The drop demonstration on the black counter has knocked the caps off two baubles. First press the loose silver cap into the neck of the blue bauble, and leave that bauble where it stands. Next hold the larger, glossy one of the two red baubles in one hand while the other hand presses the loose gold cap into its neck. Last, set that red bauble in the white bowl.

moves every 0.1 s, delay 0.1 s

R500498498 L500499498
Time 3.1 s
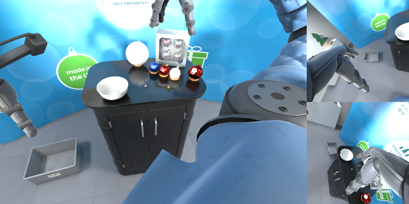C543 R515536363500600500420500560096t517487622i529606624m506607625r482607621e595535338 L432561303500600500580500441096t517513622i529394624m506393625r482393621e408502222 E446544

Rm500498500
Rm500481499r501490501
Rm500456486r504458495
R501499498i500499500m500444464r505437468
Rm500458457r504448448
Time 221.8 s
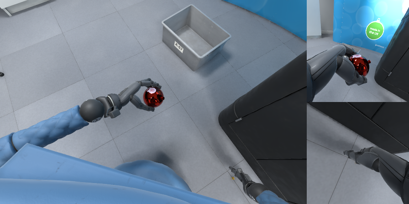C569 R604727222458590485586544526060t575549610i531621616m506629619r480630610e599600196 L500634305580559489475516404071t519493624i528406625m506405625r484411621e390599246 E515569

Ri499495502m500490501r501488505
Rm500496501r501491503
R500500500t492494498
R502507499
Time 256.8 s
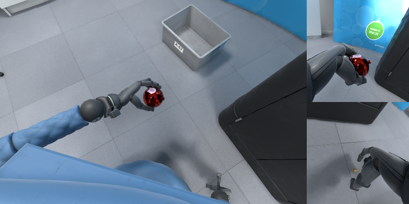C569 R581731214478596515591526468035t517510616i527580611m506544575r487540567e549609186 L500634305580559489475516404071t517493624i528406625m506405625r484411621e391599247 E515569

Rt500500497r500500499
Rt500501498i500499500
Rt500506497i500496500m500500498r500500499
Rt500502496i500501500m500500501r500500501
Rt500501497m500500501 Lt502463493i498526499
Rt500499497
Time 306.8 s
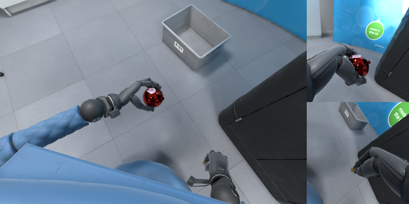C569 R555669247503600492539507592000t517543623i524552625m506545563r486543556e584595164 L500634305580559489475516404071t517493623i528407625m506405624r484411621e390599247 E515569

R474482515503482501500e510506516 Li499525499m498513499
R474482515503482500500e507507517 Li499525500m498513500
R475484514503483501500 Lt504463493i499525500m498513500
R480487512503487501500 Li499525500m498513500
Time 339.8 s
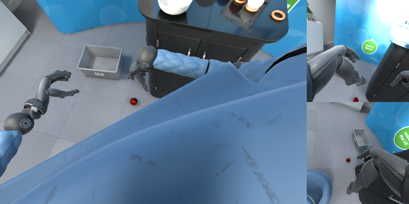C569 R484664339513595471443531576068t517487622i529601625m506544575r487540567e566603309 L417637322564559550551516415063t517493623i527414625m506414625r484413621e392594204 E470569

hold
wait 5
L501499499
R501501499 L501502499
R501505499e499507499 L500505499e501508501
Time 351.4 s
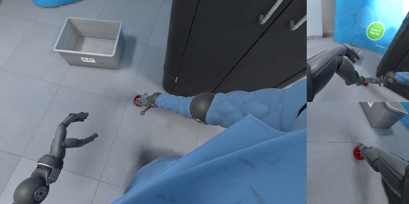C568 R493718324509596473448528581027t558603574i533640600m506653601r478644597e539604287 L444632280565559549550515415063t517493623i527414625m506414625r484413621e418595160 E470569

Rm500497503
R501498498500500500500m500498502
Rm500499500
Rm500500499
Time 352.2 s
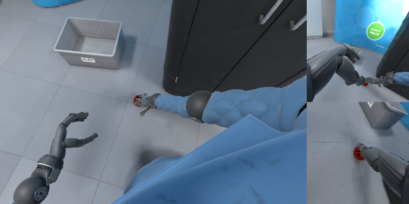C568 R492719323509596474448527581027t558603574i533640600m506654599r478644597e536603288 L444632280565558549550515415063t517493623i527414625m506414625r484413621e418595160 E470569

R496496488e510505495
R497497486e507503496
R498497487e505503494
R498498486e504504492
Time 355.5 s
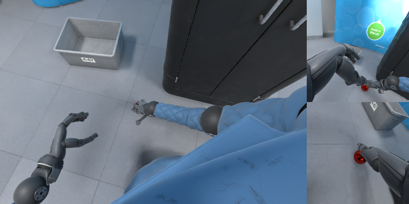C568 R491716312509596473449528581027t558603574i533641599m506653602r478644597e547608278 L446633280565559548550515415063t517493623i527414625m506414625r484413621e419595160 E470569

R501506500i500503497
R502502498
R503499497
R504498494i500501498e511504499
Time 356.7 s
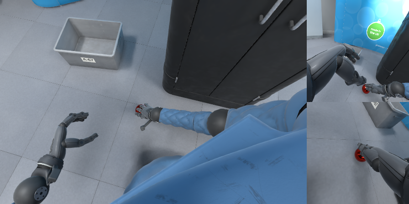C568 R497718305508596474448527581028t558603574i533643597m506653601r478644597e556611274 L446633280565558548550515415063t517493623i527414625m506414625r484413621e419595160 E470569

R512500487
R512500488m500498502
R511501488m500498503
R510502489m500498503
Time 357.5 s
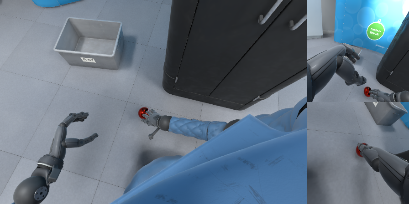C568 R506719295508596474449526582028t558603574i533642597m506653602r478644597e566612266 L446633280565558548550515415063t517493623i527414625m506414625r484413621e419595160 E470569

R503499496m500498502
R503495496
R503488497
R504480498m500501499
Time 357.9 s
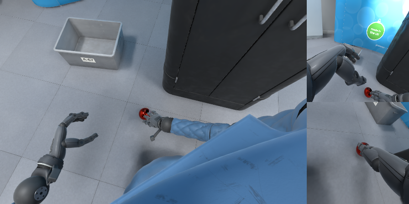C568 R507719294508596474449527581027t558603574i533642597m506651603r478644597e569612265 L446633280565559548550515415063t517493623i527414625m506414625r484413621e419595160 E470569

R503481498m500502498
hold
hold
R500499500
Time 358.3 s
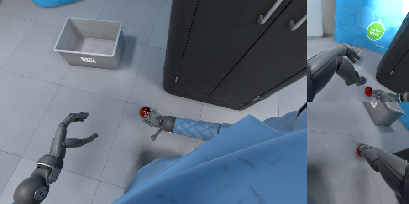C568 R508712293509596473449527581028t558603574i533642597m506653602r478644597e575611264 L446633280565558548550515415063t517493623i527414625m506414625r484413621e419595160 E470569

hold
hold
R496493510497497496500
R491489520494494492500
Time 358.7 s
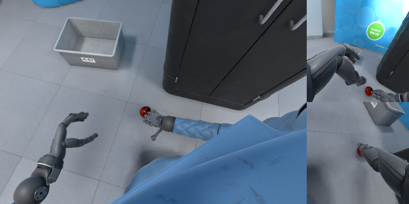C568 R508712293509596473448527581028t558603574i533642597m506653602r478644597e575611264 L446633280565559548550515415063t517493623i527414625m506414625r484413621e419595160 E470569

R487490528493493491500
R485495530492492490500
R485500529493493491500
R488505523495495494500
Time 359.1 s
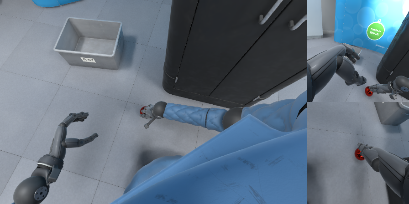C568 R504709304525590465445543572028t558603574i533642597m506653602r478644597e564610278 L446633280565559548550515415063t517493623i527414625m506414625r484413621e419595160 E470569

R493509514497497497500
R496511506
R500510501
R502506498
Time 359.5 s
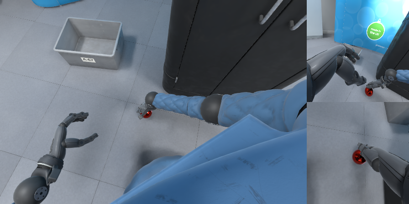C568 R501714311532586461444550566028t558603574i533642597m506653602r478644597e549606285 L446633280565559548550515415063t517493623i527414625m506414625r484413621e419595160 E470569

R502502497
R502500496
R503499495
R505497493
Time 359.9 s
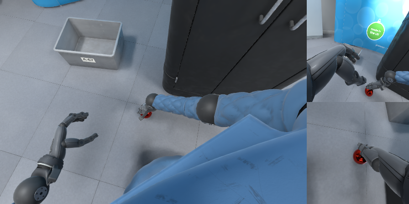C568 R501716310532587462444550567028t558603574i533642597m506653601r478644597e547606285 L446633280565558548550515415063t517493623i527414625m506414625r484413621e419595160 E470569

R506496491
R507495490
R508494488m500499501
R510494486
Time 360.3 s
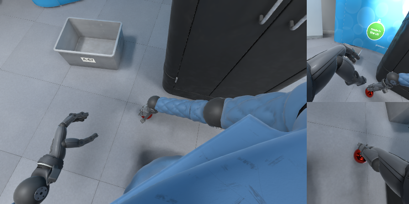C568 R503715306531587462444549567029t558603574i533642597m506654600r478644597e553608282 L446633280565558548550515415063t517493623i527414625m506414625r484413621e419595160 E470569

R509495485
R509496486m500498502
R509496486
R509497486
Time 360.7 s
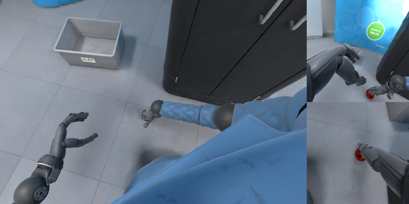C568 R507713300531587462444549567028t558603574i533642597m506654600r478644597e562610278 L446633280565558548550515415063t517493623i527414625m506414625r484413621e419595160 E470569

R509498486
R510499486
R510499485
R510500485m500498502e509500496
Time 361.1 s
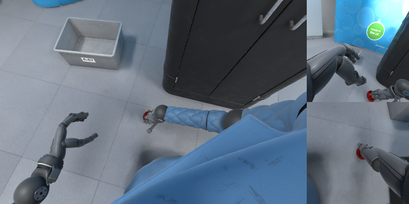C568 R511712294531587462444549567028t558603574i533642597m506653601r478644597e568611274 L446633280565558548550515415063t517493623i527414625m506414625r484413621e419595160 E470569

R510501485
R509501485
R509502486m500498503
R508502488
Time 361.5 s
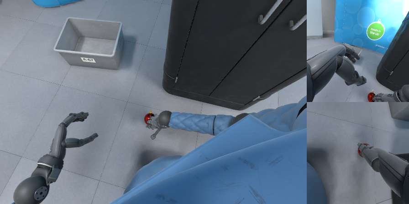C568 R515712288531587463444549567028t558603574i533642597m506653601r478644597e573611271 L446633280565558548550515415063t517493623i527414625m506414625r484413621e419595160 E470569

R507502490
R506503491
R506503493
R505502494m500498502
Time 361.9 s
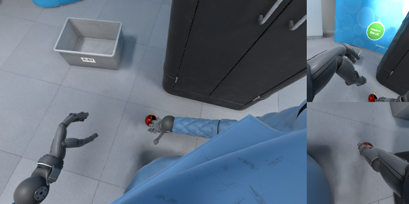C568 R517713283531588463444548567028t558603574i533642597m506653601r478644597e576611268 L446633280565558548550515415063t517493623i527414625m506414625r484413621e419595160 E470569

R504498495
R503491496
R502477496m500500499
R503468496m500501498
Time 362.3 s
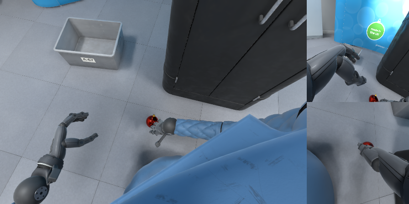C568 R519712281531587462444549567027t558603574i533642597m506651603r478644597e578610266 L446633280565559548550515415063t517493623i527414625m506414625r484413621e419595160 E470569

R503477497m500502498
R501491499
hold
hold
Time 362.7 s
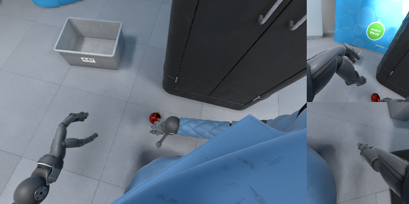C568 R520703279532587462444549567028t558603574i533642597m506653601r478644597e584609266 L446633280565558548550515415063t517493623i527414625m506414625r484413621e419595160 E470569

hold
hold
R500500500
hold
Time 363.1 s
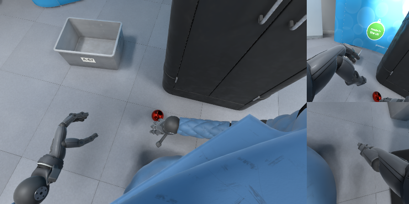C568 R520703280532587462444550567028t558603574i533642597m506653601r478644597e584609266 L446633280565559548550515415063t517493623i527414625m506414625r484413621e419595160 E470569

hold
R499499500
hold
hold
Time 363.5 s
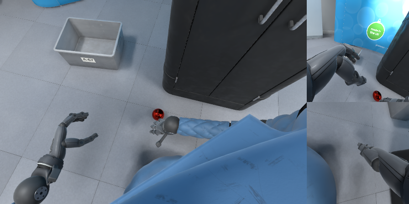C568 R520703280532587462444550567028t558603574i533642597m506653601r478644597e584609266 L446633280565559548550515415063t517493623i527414625m506414625r484413621e419595160 E470569

hold
hold
R499500510503500501500
R497502522507500503500
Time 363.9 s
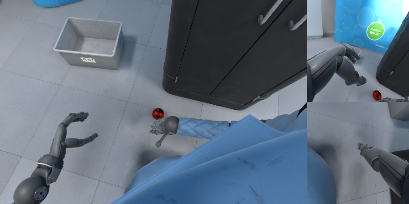C568 R519703280532587462444550567028t558603574i533642597m506653601r478644597e584609266 L446633280565559548550515415063t517493623i527414625m506414625r484413621e419595160 E470569

R494504532510500505500
R493506538511500506500e494500513
R492506540512499507500
R493506540512499507500
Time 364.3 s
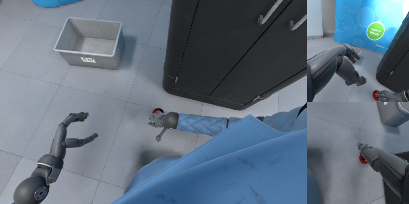C568 R517706293526593474442537572028t558603574i533642597m506653601r478644597e582609269 L446633280565559548550515415063t517493623i527414625m506414625r484413621e419595160 E470569

R493506540512500507500
R493506539512500506500
R494504531509500505500
R496503522507500504500
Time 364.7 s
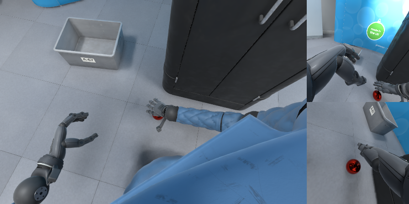C568 R514709312517598491438517577028t558603574i533642597m506653601r478644597e577610273 L446633280565559548550515415063t517493623i527414625m506414625r484413621e419595160 E470569

R498501511
hold
hold
hold
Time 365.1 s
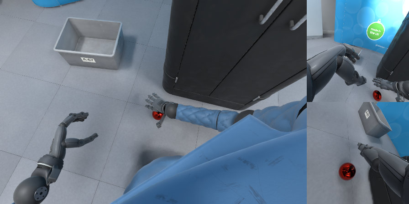C568 R512710318514599497438511578028t558603574i533642597m506653601r478644597e575610273 L446633280565559548550515415063t517493623i527414625m506414625r484413621e419595160 E470569

Rt503498501i500499502m500499501
Rt519481512i499491510m500493507r501492508
Rt521453530i497478519m500482515r505453523
Rt500424544i496469523m500467520r508410505
Rt457410539i497477515m500465516r507410467
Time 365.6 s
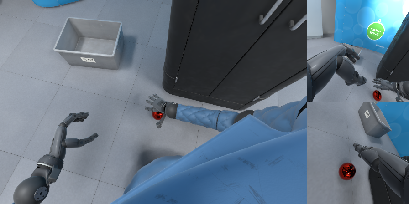C568 R513710318514599497438511578037t574586585i532634607m506646609r480631608e575610273 L446633280565559548550515415063t517493623i527414625m506414625r484413621e419595160 E470569

Rt442426521i498483509r504445449
Rt453457504m500486502
Rt477480497r500498486
Rt491492497r500499496
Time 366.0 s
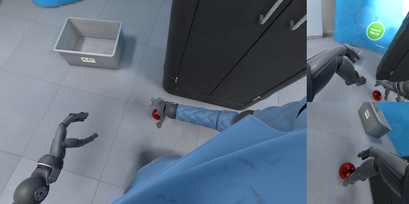C568 R513710318514599497438511578096t526495624i529607623m506611624r487541571e575610273 L446633280565559548550515415063t517493623i527414625m506414625r484413621e419595160 E470569

Re500499506
Rr500500499e501497513
R500498501e501495517
Re501495518
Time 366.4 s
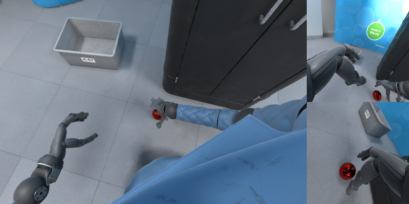C568 R513710318514599498438510578096t517487621i529606623m506607624r487540567e576609276 L446632280565559548550515415063t517493623i527414625m506414625r484413621e419595160 E470569

Re500495518
Re499495518
Re498494517
Re497494517
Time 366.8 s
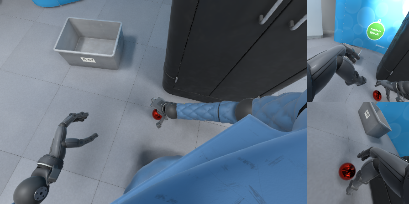C568 R512710318514599498438510578096t517487621i529606623m506607624r487540567e576607283 L446633280565559548550515415063t517493623i527414625m506414625r484413621e419595160 E470569

R501502500e494495514
R500512500e485501504
R499521500e476506494
R499525500e468508488
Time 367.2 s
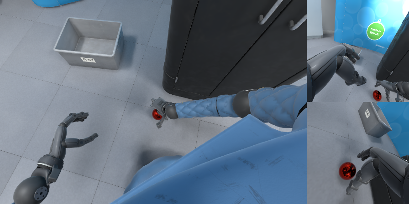C568 R513713318514599498438510578096t517487621i529606623m506607624r487540567e574606288 L446633280565559548550515415063t517493623i527414625m506414625r484413621e419595160 E470569

R500525500e463506487
R500520499501500500500e461503489
R500515500e460500490
R500510500501500501500e458498491
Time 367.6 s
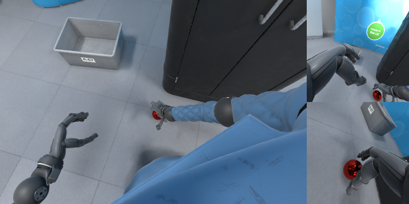C568 R512724318514599498438510578096t517487621i529606623m506607624r487540567e559608283 L446632280565559548550515415063t517493623i527414625m506414625r484413621e419595160 E470569

R501505498500500500500e460495493
R504501497499500499500e475496495
R506500496e491499496
R508502491499500499500e502502496
